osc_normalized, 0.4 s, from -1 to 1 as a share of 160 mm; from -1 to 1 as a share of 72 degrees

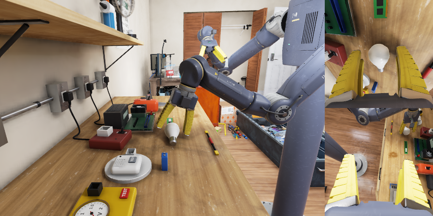R 423 -223 268, 5 76 -65, 100 -5 2, 110. L 700 167 33, 32 -3 -95, -95 0 -32, 86. Camera 787 837 317, -7 -96 -28, -100 8 -2

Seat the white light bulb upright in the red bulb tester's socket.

[0.000, 0.000, 0.000, 0.000, 0.000, 0.000, -1.00, 0.010, 0.002, -0.039, 0.001, -0.006, 0.001, 0.16]
